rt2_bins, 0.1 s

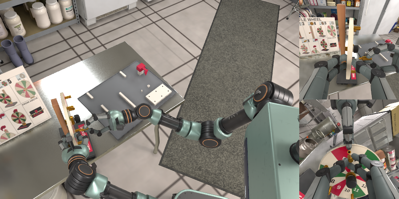R 709 -88 254, 83 55 1, 26 -40 88, 0, tips 0 -8 145, 12 13 147, -12 2 144. L 744 -30 271, 48 -73 -48, -83 -55 1, 7, tips 0 13 145, 12 -11 146, -12 -11 147. Base. Camera 438 333 1127, 6 -58 -81, -98 -20 8

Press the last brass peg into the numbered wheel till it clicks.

0 128 129 128 130 126 128 255 128 132 125 128 124 125 128 125 126 128 128 128 128 128 128 255 128 124 126 128 131 126 128 132 125 128 128 128
